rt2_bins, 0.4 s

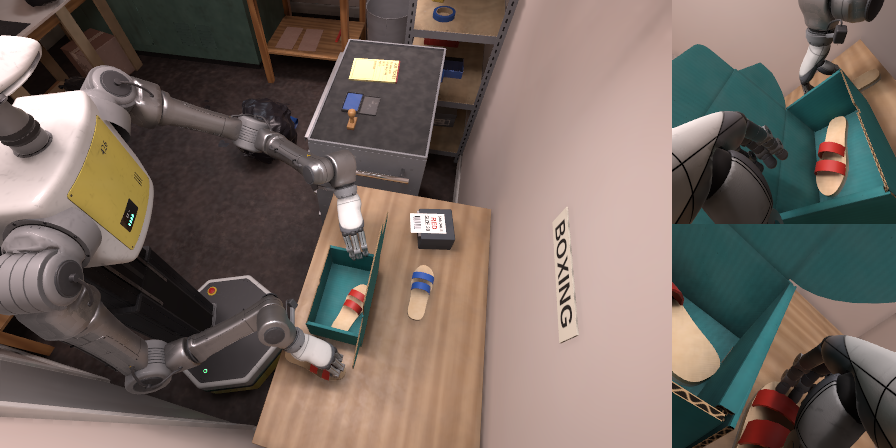R 515 -330 37, 0 -13 -99, 90 -43 5, 54, tips 13 14 134, 25 85 136, 6 85 136, -11 85 132. L 643 -32 172, 18 -16 -97, 1 99 -16, 87, tips 10 1 134, 25 -103 135, 7 -102 135, -11 -103 131. Base. Camera 588 -521 1083, 1 52 -85, 99 -11 -6

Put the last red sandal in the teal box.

0 128 128 127 128 128 128 165 127 134 127 127 126 127 128 129 127 128 127 128 120 85 112 136 107 77 41 128 128 128 128 128 128 128 128 128 128 128 128 128 128 128
